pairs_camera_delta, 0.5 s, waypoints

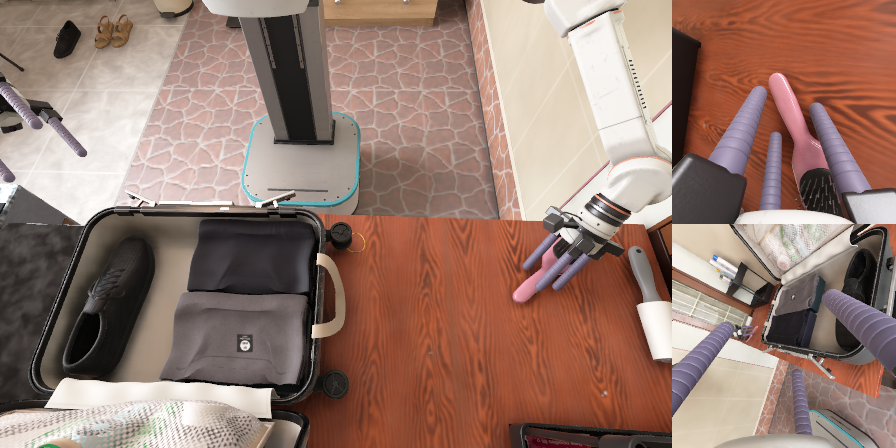R -493 -123 599, 69 72 -8, -72 67 -19, 116. L 413 109 713, -40 78 48, -37 -62 69, 60. Camera 1488, -5 -45 -89

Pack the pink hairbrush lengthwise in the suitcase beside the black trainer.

R: position x=+0 y=-1 z=+0 | L: position x=+4 y=+3 z=+14 rotation rx=-0.2 ry=+0.0 rz=-0.2 grip=-18
